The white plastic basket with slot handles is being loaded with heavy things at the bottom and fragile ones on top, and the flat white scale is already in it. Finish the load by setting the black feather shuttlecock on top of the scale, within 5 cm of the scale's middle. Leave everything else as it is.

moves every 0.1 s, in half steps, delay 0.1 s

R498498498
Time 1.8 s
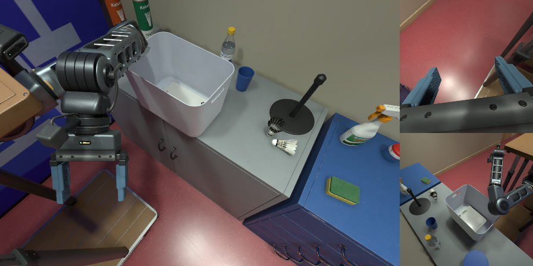C559 R450595269497565424401487493094e443593395

R498492498
R498480500e500484500
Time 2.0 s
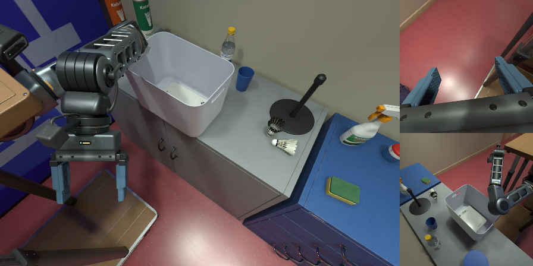C559 R450595269497565424401487493094e443593395

R498464500e500466502
R498450498e500452502
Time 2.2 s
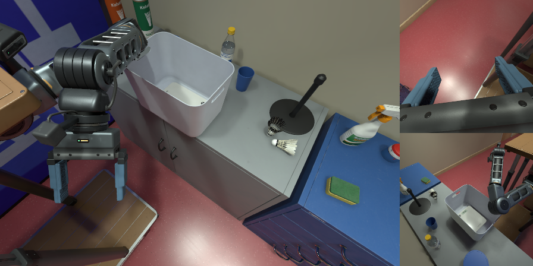C559 R450592269497565424401487493094e443591395

R498444498e500448500
R498440498e500446500
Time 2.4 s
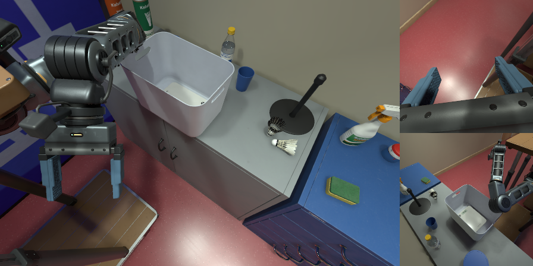C559 R450586269497565424401487493094e443586395

R498448500e500454500
R498456500e500460500
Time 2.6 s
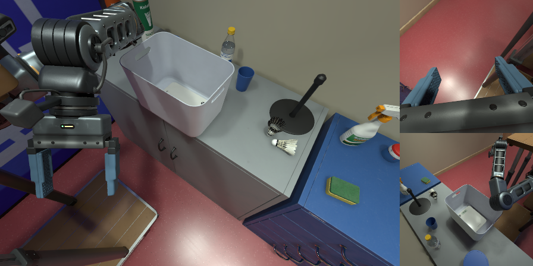C559 R450580269497565424401487493094e443580395

R498466498e500466502
R498480498e497478504
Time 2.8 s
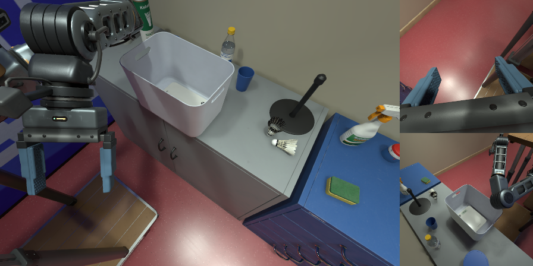C559 R450576269497565424401487493094e443576395

Re497494504
hold
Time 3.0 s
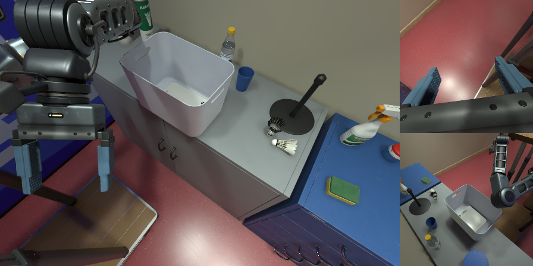C559 R450575269497565424401487493094e443573396

hold
hold
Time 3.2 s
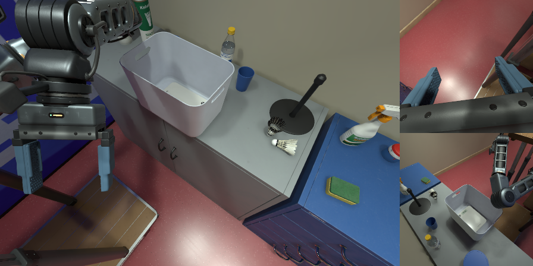C559 R450575269497565424401487493094e443573396

R515502509504496501492
R535510521508490503500
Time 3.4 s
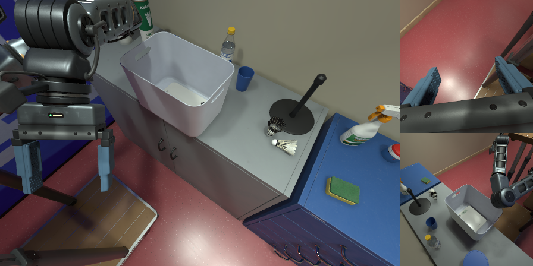C559 R450575269497565424401487493094e443573396

R558518537513484506500
R577526548517478509500
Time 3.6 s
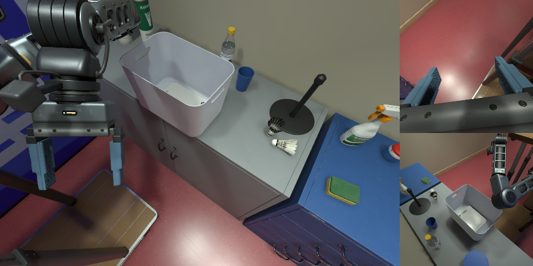C559 R455577272499568427402485488094e441573397

R584528552521474510500
R582528551523470508500
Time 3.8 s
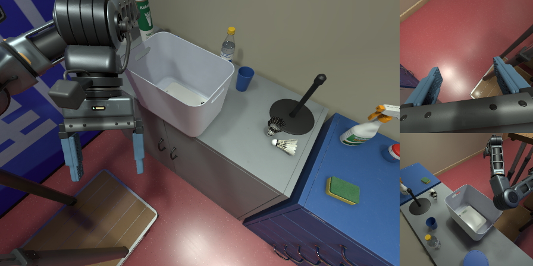C559 R465580278502573431404483478086e439572398

R578526551523468506500
R575524548521468506500e494466499
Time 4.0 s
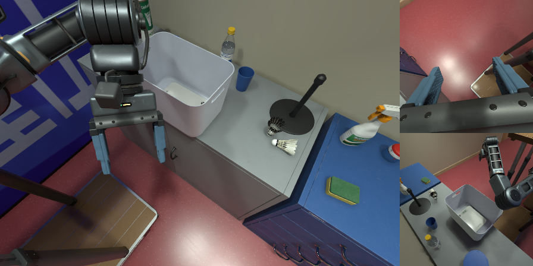C559 R474583284507578438408482466086e438568399

R571522545522468504500
R569522545520468504500
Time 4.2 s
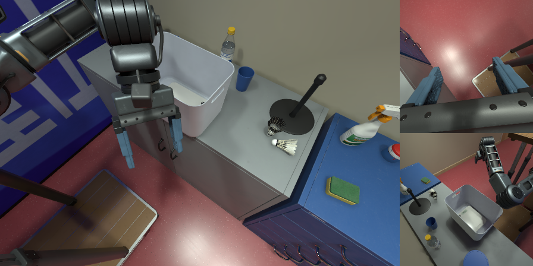C559 R482586289512583445413482455086e437564399

R567520545520466504500
R565520542518466501500
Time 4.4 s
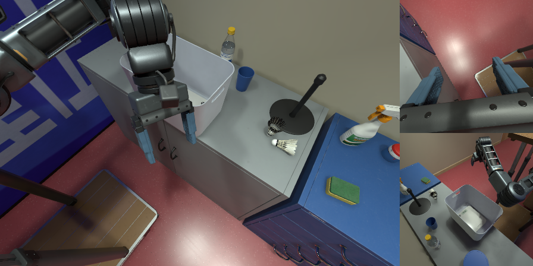C559 R489589294517587453419485443086e437561399

R564520542518466501500
R564520542516466501500
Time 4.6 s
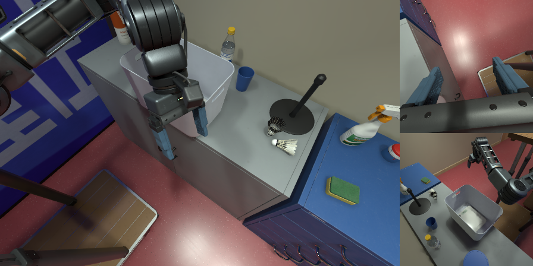C559 R496591299521590461427488433086e437557398

R564518542516466499500
R564518542515464497500
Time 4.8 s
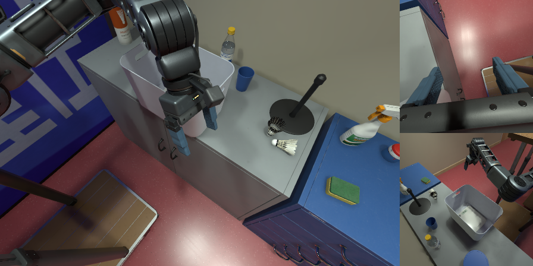C559 R504594304525592469436492423086e438553396

R564518542515464497500
R562518542513464496500
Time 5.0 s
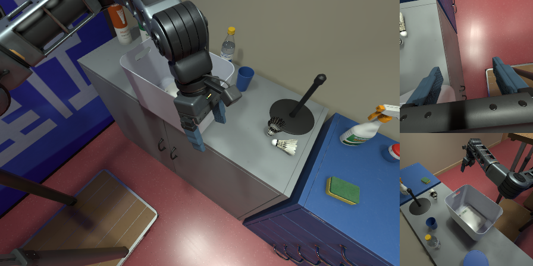C559 R511596308529593478447497415086e439550394

R564518542513464494500
R564518542512464492500
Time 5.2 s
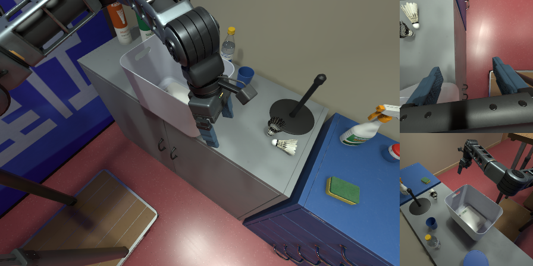C559 R518599313533594487459501409086e441548391

R565518542512466492500
R567518545510464492500
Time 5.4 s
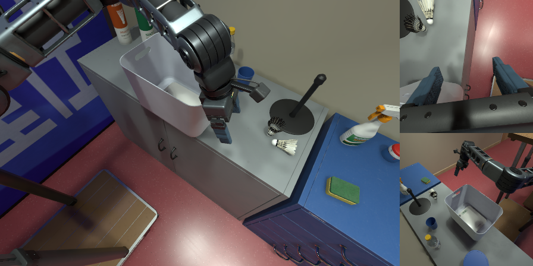C559 R525601318536593495471506404086e443547389

R569518545508464491500
R571520545508464489500
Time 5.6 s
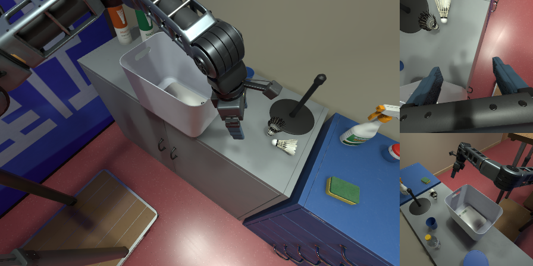C559 R532603323539592503485510402086e445547386

R575522548506464489500
R579524549502464488500
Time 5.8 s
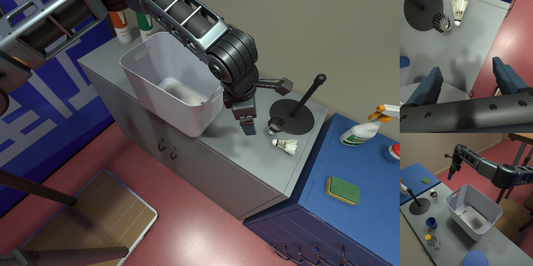C559 R540606328541591511498513401086e448548383

R582528551498466489500
R584534550492470490500
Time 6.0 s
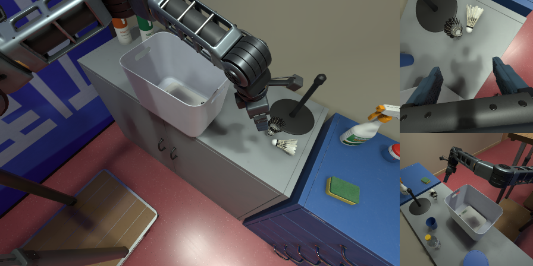C559 R549609334542589517512513402086e451550380

R583544548487472492500
R579556545487474494500
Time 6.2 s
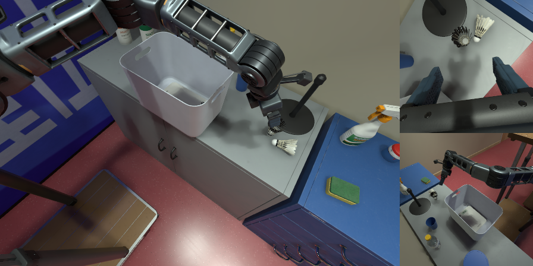C559 R559613340543588518523509403086e455555377

R569566537489478494500
R556570528491482494500
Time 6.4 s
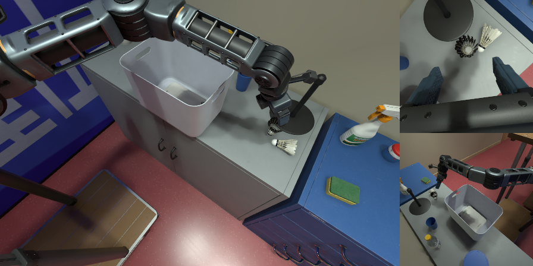C559 R567620345543589518532504405086e459561373

R538560517495490495500
R523544508498496498500
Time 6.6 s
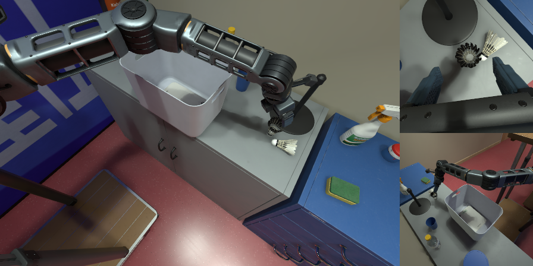C559 R573627348543589518538500408086e462567369

R510522502
hold
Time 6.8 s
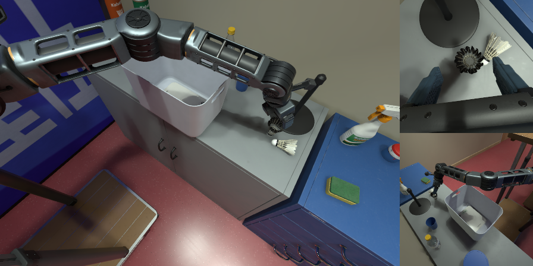C559 R575632349543589518539500408086e464571367

hold
hold
hold
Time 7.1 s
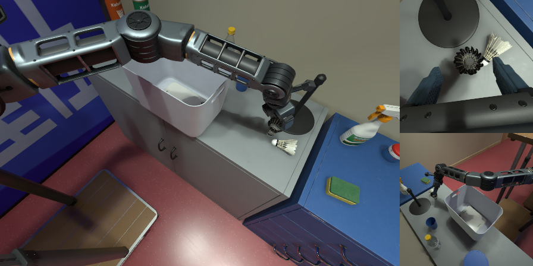C559 R575632348543588518539500408086e464572366

hold
R496494499
R496492499
R496492499
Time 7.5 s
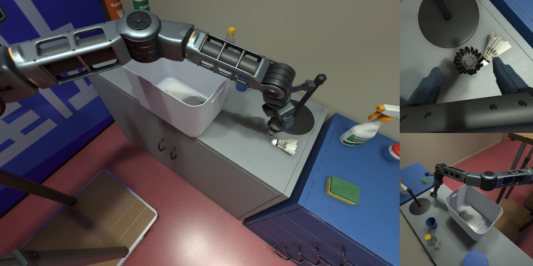C559 R575632348543588518539500408086e464572367

hold
hold
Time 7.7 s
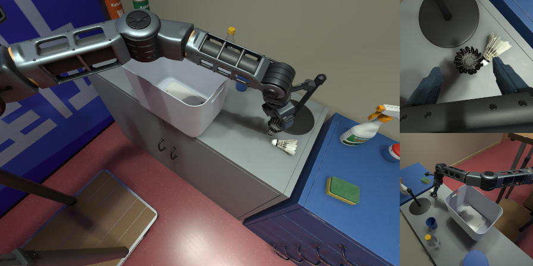C559 R575632348543588518539500408086e464571367

R502512498
R508532499500500500497
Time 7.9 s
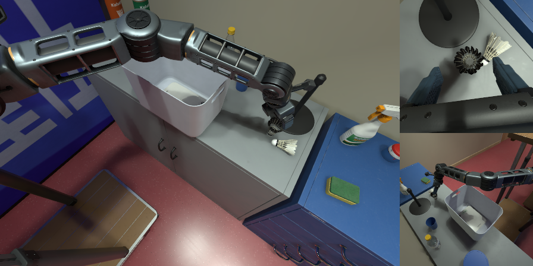C559 R575632348543588518539500408086e464571367

R514550501
R517556505
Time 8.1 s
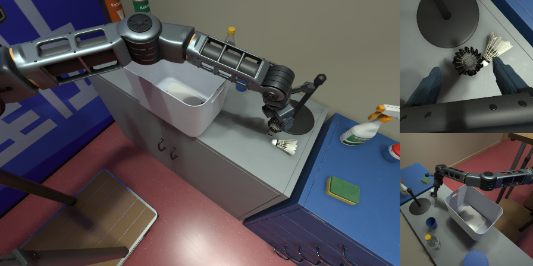C559 R576635348543588518539500408086e465574365

R515550505
R511540504500500498497
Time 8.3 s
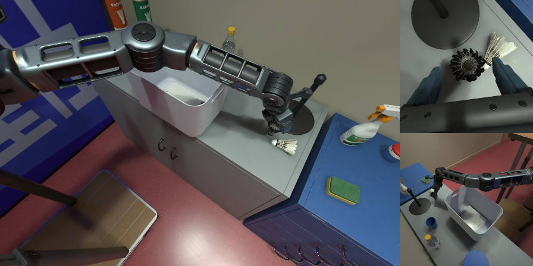C559 R578642349543589518539500408083e466578362

R508530503
R508524503500500500497
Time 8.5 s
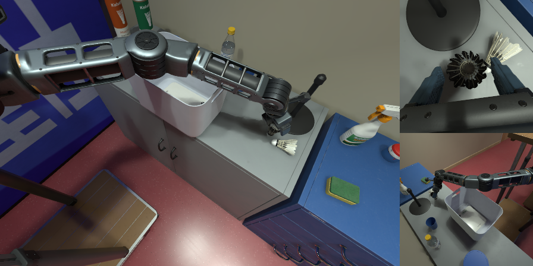C559 R579646349543588518539500408080e467581360

R504514503
hold
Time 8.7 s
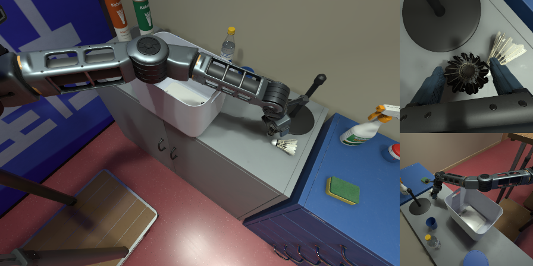C559 R580650350543588518539500408077e468584358

hold
R498494498500500498497
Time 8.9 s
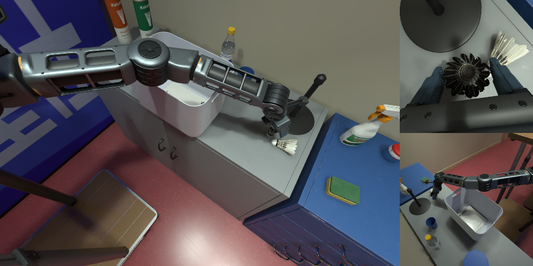C559 R581651350543589518539500408077e468584357

hold
R498494500500500500497
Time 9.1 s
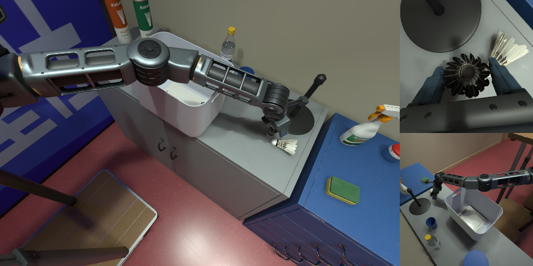C559 R581651350543588518539500408074e468584358

hold
R496496499500500500497
